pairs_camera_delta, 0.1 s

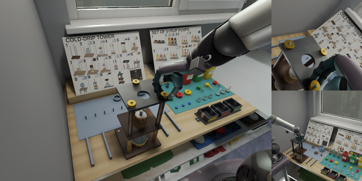R 93 10 469, -6 78 63, -78 -43 46, 19, tips 11 29 124, 24 62 125, 5 63 125, -10 43 56, -22 42 51. Base. Camera 1383, 6 -78 -63

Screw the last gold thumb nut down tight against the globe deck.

position x=-1 y=+0 z=+0 rotation rx=+0.7 ry=-9.7 rz=-7.9 grip=+10 thumb thumb_x=+1 thumb_y=-5 thumb_z=+0 index index_x=+0 index_y=+7 index_z=+0 middle middle_x=+1 middle_y=+7 middle_z=+0 ring ring_x=+0 ring_y=+0 ring_z=+1 little little_x=+1 little_y=-1 little_z=+0 | base forward=+0 left=+0 turn_left=+0.0
